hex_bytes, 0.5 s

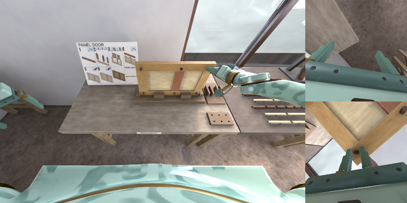R 306 349 441, -25 42 87, -86 -50 -1, 22. L -496 348 180, 0 100 0, -71 1 -71, 108. Base. Head 0 55. Camera 611, 0 82 57, 100 0 0

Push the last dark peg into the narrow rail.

B376A46EE80080080068780080080080080080004C800800800800800
